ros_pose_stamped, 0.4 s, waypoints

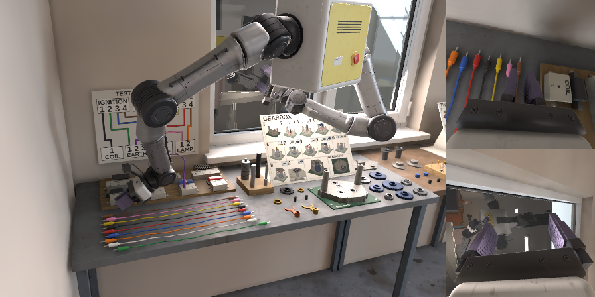R 282 -64 1185, 85 20 48, -52 38 76, 94. L 366 559 811, 37 75 -54, 90 -44 0, 17. Base. Camera -616 1082 1411, 65 -67 -35, -71 -70 3
right_pose: {position: {x: 0.2825, y: -0.0636, z: 1.1849}, orientation: {x: 0.206, y: 0.467, z: 0.515, w: 0.689}}
right_gripper: {position: 0.0940}
left_pose: {position: {x: 0.3661, y: 0.5590, z: 0.8108}, orientation: {x: -0.745, y: -0.465, z: -0.406, w: 0.252}}
left_gripper: {position: 0.0169}
base: {forward: 0.0000, left: 0.0000, turn_left: 0.000}

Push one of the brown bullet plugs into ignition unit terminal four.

right_pose: {position: {x: 0.2826, y: -0.0634, z: 1.1849}, orientation: {x: 0.206, y: 0.466, z: 0.515, w: 0.689}}
left_pose: {position: {x: 0.3835, y: 0.5939, z: 0.7923}, orientation: {x: -0.746, y: -0.465, z: -0.406, w: 0.251}}
